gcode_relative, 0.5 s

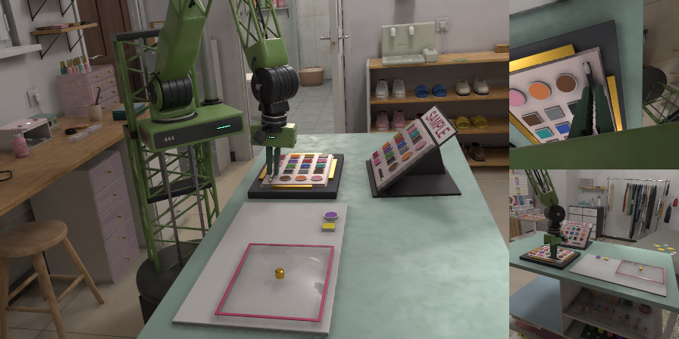R 726 54 30, -7 -8 -99, -62 -78 11, 7. Base. Camera 1817 -479 495, -86 38 -34, 43 90 -10

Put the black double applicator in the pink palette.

G91 G1 X-1.0 Y0.8 Z-2.4 A3.4 B-4.7 C-0.2 S0.0
